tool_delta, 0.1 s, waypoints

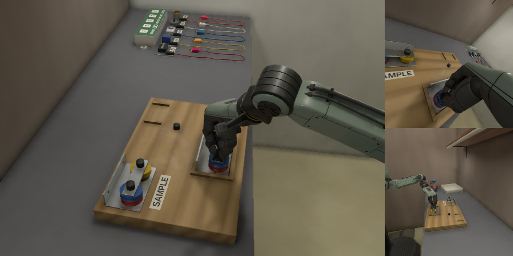R 81 544 608, 1 100 2, -45 -1 89, 6, tips 18 42 148, 31 67 149, 8 67 149, -13 52 68. Base. Camera 633, 2 62 78, 100 -3 0

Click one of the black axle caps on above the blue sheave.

R500500514501499500494t504526490i497488495m499488495r500500500 B500500500
